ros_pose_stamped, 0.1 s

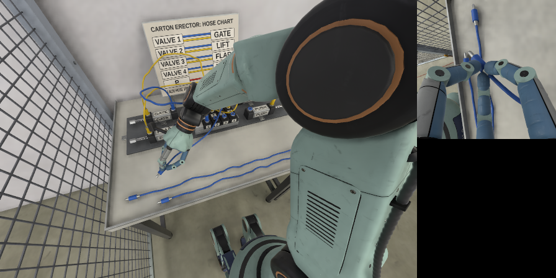R 326 256 84, -29 58 -76, 59 -52 -62, 8, tips 0 -17 147, 9 0 144, -9 0 144. Base. Head -17 53. Camera 52 188 553, 58 -18 -80, -29 -96 0
pose: {position: {x: 0.3256, y: 0.2565, z: 0.0843}, orientation: {x: -0.872, y: -0.348, z: 0.027, w: 0.343}}
gripper: {position: 0.0076}
thumb: {thumb_x: 0.0000, thumb_y: -0.0174, thumb_z: 0.1467}
index: {index_x: 0.0093, index_y: 0.0002, index_z: 0.1442}
middle: {middle_x: -0.0088, middle_y: 0.0001, middle_z: 0.1441}
base: {forward: 0.0000, left: 0.0000, turn_left: 0.000}
head: {pan: -0.297, tilt: 0.923}

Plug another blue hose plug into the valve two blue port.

pose: {position: {x: 0.3413, y: 0.2342, z: 0.1178}, orientation: {x: -0.855, y: -0.417, z: -0.056, w: 0.304}}
gripper: {position: 0.0069}
thumb: {thumb_x: 0.0000, thumb_y: -0.0177, thumb_z: 0.1466}
index: {index_x: -0.0073, index_y: -0.0037, index_z: 0.1349}
middle: {middle_x: 0.0093, middle_y: -0.0014, middle_z: 0.1338}
base: {forward: 0.0002, left: 0.0001, turn_left: 0.000}
